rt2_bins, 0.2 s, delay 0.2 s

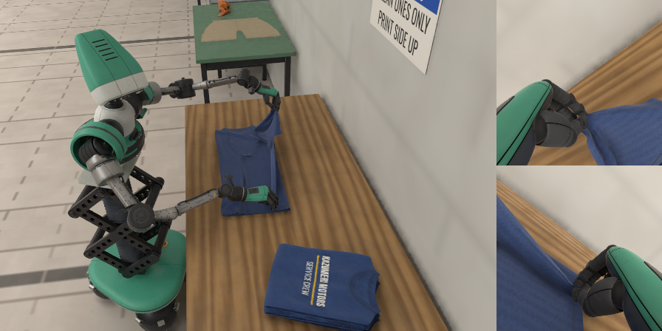R 692 -129 826, 52 13 -85, 83 19 53, 0, tips 14 46 122, 16 59 126, 3 55 125, -13 50 122, -28 52 109. L 674 383 982, 18 4 -98, -96 -22 -18, 0, tips 20 -53 120, 22 -61 127, 5 -46 121, -12 -49 122, -28 -51 109. Base. Camera 767 -1465 2019, -10 80 -60, 99 10 -3

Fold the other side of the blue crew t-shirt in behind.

0 128 128 128 128 128 128 255 128 128 128 128 128 128 128 128 128 128 128 128 128 128 128 124 127 123 128 128 128 255 128 128 128 128 128 128 128 128 128 128 128 128 128 128 128 128 128 128
